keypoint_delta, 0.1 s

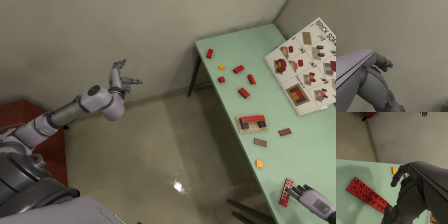R 569 778 -84, 18 92 34, -79 -8 61, 25, tips 16 19 109, 23 74 110, 5 43 74, -11 40 66, -27 38 59. L -163 585 419, 51 56 66, 65 25 -72, 96, tips 15 12 123, 26 -106 124, 5 -106 125, -16 -106 122, -40 -102 103. Base. Camera 832, 0 93 36, 100 0 0

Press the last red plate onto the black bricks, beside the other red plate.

R497510500506500497499500503t500500500i500500501m500500500r500500499l500500500 L500500500t500500500i500500500m500500500l500500500 B500500500
